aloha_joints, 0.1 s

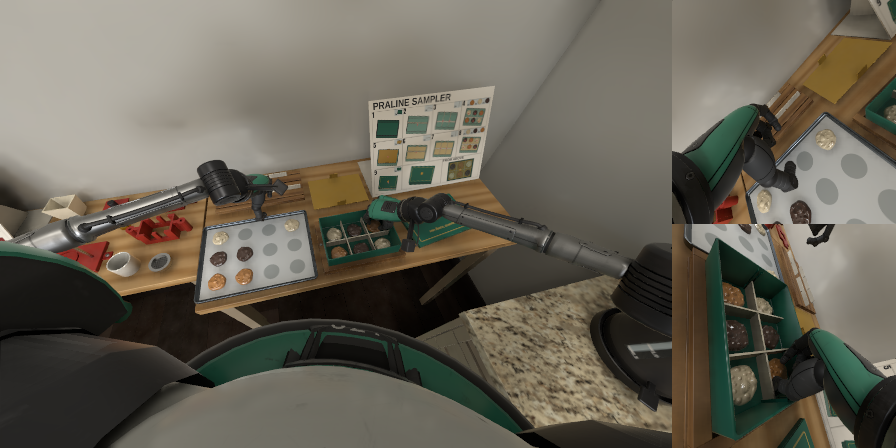R joints 55 40 -89 87 75 -24 -32, 476 -56 29, 22 4 -97, 31 95 11, 12, tips 15 28 124, 15 67 126, 7 44 71, -10 40 63, -21 39 57. L joints 24 65 -48 121 28 -64 61, 431 252 121, -1 0 -100, -100 -9 1, 35, tips 15 -12 111, 15 -82 112, 6 -43 74, -10 -40 66, -21 -39 60. Torso joints 421. Base. Head 8 56. Camera 72 10 609, 55 8 -83, 14 -99 0
[0.422, 1.139, -0.833, 2.104, 0.484, -1.114, 1.072, 0.37, 0.015, -0.012, 0.111, 0.015, -0.082, 0.112, 0.006, -0.043, 0.074, -0.010, -0.040, 0.066, -0.021, -0.039, 0.060, 0.959, 0.700, -1.549, 1.517, 1.306, -0.418, -0.567, 0.12, 0.015, 0.028, 0.124, 0.015, 0.067, 0.126, 0.007, 0.044, 0.071, -0.010, 0.040, 0.063, -0.021, 0.039, 0.057, 0.421, 0.000, 0.000, 0.000, 0.139, 0.971]

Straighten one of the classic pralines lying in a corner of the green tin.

[0.423, 1.136, -0.833, 2.102, 0.484, -1.116, 1.071, 0.36, 0.015, -0.013, 0.111, 0.015, -0.081, 0.111, 0.006, -0.043, 0.074, -0.010, -0.040, 0.066, -0.021, -0.039, 0.060, 0.958, 0.700, -1.547, 1.507, 1.326, -0.415, -0.587, 0.00, 0.016, 0.032, 0.124, 0.015, 0.063, 0.125, 0.006, 0.043, 0.071, -0.010, 0.040, 0.063, -0.021, 0.039, 0.057, 0.421, 0.000, 0.000, 0.000, 0.138, 0.971]
